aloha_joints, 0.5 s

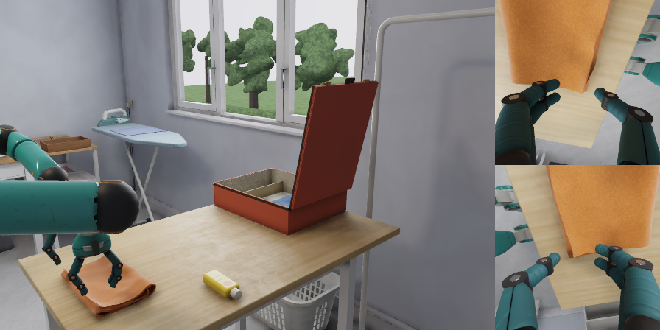R joints 84 50 -83 117 -103 78 -86, 377 -99 78, 4 0 -100, 99 -13 4, 52, tips 0 -35 145, 12 34 146, -12 34 147. L joints 85 54 -85 120 -104 76 -86, 377 123 77, 6 0 -100, -99 -14 -6, 52, tips 0 35 145, 12 -34 146, -12 -34 146. Torso joints 477. Base. Camera 57 -1058 624, 63 74 -25, 76 -65 -1
[1.483, 0.940, -1.484, 2.092, -1.809, 1.319, -1.502, 0.41, 0.000, 0.035, 0.145, 0.012, -0.034, 0.146, -0.012, -0.034, 0.146, 1.470, 0.865, -1.441, 2.044, -1.791, 1.363, -1.502, 0.41, 0.000, -0.035, 0.145, 0.012, 0.034, 0.146, -0.012, 0.034, 0.147, 0.477, 0.000, 0.000, 0.000]

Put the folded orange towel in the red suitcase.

[1.487, 0.916, -1.499, 2.082, -1.817, 1.315, -1.620, 0.42, 0.000, 0.036, 0.145, 0.012, -0.034, 0.146, -0.012, -0.034, 0.146, 1.475, 0.843, -1.455, 2.034, -1.797, 1.355, -1.626, 0.41, 0.000, -0.036, 0.145, 0.012, 0.034, 0.146, -0.012, 0.034, 0.147, 0.477, 0.000, 0.000, 0.000]
